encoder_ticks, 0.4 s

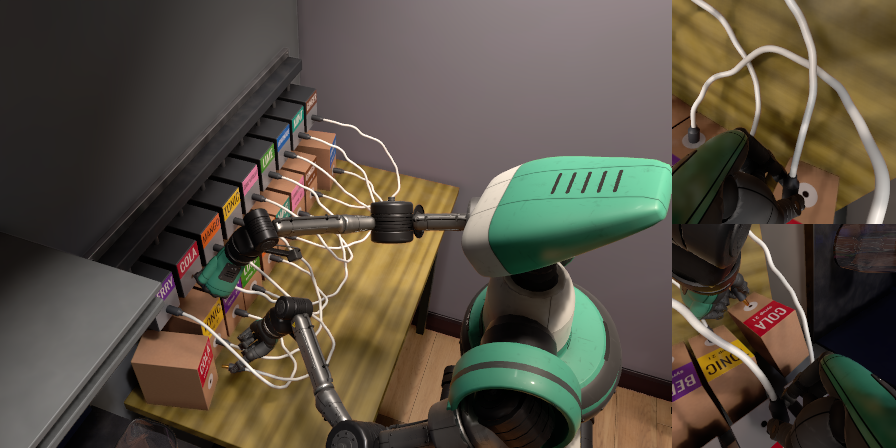R joints 77 5 -53 69 35 -83 -67, 664 0 302, 71 -43 -56, 5 82 -57, 2, tips 17 35 124, 16 60 126, 6 45 62, -10 43 56, -22 42 51. L joints 53 11 -60 79 12 -82 -60, 600 67 94, 64 64 -43, -11 63 77, 3, tips 20 -34 124, 16 -59 126, 7 -45 63, -10 -43 56, -22 -42 51. Torso joints 274. Base. Camera 155 761 1264, 21 -70 -68, -96 -29 0
2925,2100,1449,2839,2452,1103,1286,2,17,35,124,16,60,126,6,45,62,-10,43,56,-22,42,51,2647,2176,1366,2945,2185,1118,1363,3,20,-34,124,16,-59,126,7,-45,63,-10,-43,56,-22,-42,51,274,0,0,2048

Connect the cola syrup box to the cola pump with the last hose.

2928,2094,1453,2806,2453,1129,1270,0,18,67,109,23,25,106,6,45,62,-10,43,55,-21,41,51,2648,2171,1366,2913,2185,1150,1356,0,18,-56,115,20,-35,116,7,-45,63,-10,-43,56,-21,-41,51,274,0,0,2048
